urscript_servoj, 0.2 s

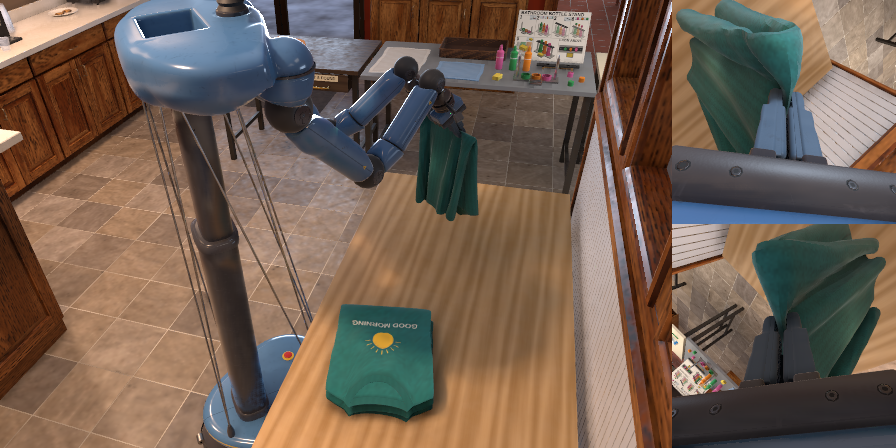R joints -17 37 96 -6 -101 -82, 680 -57 1235, 53 5 -85, -84 -9 -53, 8. L joints -18 35 99 -13 -104 -73, 668 71 1236, 53 5 -85, 84 8 53, 6. Torso joints 841. Base. Camera -279 -1371 2034, 30 75 -58, 92 -40 -4
servoj([-0.2961, 0.6371, 1.6815, -0.1050, -1.7647, -1.4272]) # right
rq_move(233) # right
servoj([-0.3199, 0.6170, 1.7214, -0.2229, -1.8082, -1.2669]) # left
rq_move(238) # left
set_torso([0.841])
set_base([0.000, 0.000, 0.0000])

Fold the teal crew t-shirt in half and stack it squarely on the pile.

servoj([-0.3099, 0.6310, 1.6977, -0.1635, -1.7896, -1.3484]) # right
rq_move(234) # right
servoj([-0.3063, 0.6257, 1.7057, -0.1658, -1.7861, -1.3443]) # left
rq_move(235) # left
set_base([0.000, 0.000, -0.0002])
